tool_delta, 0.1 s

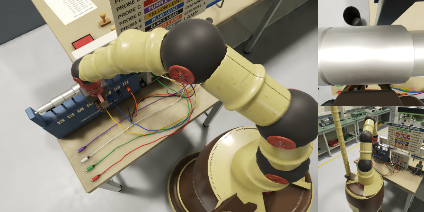R -223 861 376, -1 100 2, 81 0 59, 12. Camera 986, 2 92 40, 100 -2 0

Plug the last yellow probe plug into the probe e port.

R509500500500501500488
